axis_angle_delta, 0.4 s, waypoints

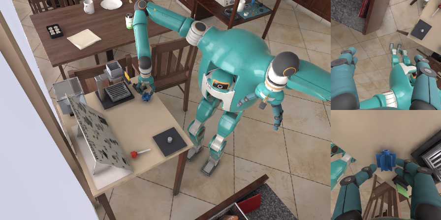R 318 -358 65, -1 0 -100, 49 -87 0, 40, tips 0 -29 146, 12 28 147, -12 28 147. L 393 283 482, 0 0 -100, 6 -100 0, 126, tips 0 75 145, 12 -74 147, -12 -74 147. Base. Camera 1039 362 1167, -49 -39 -78, -66 75 4

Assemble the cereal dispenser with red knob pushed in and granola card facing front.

right position: 0.0 0.0 -2.1; rotation: -0.10 -0.98 -0.18 0.5; gripper: 2.9; thumb: 0.0 0.8 0.0; index: 0.0 -0.9 0.0; middle: 0.0 -0.8 0.0
left position: 0.0 0.0 0.0
